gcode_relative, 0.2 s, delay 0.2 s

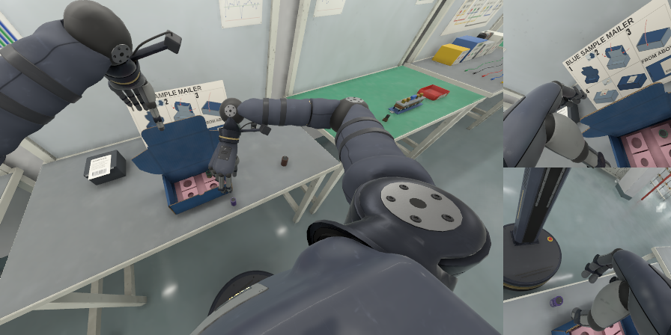R 411 -162 956, 0 0 -100, -64 77 0, 48, tips 14 15 125, 23 78 126, 6 78 126, -10 40 66, -21 39 59. L 587 -45 1157, 0 0 -100, -100 0 0, 96, tips 15 12 123, 21 -106 124, 4 -106 125, -13 -107 122, -28 -104 102. Base. Camera 113 -42 1421, 52 -35 -78, -56 -83 0

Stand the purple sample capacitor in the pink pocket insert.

T1 G91 G1 X1.0 Y0.5 Z-24.3 A0.0 B0.0 C0.0 S47.9
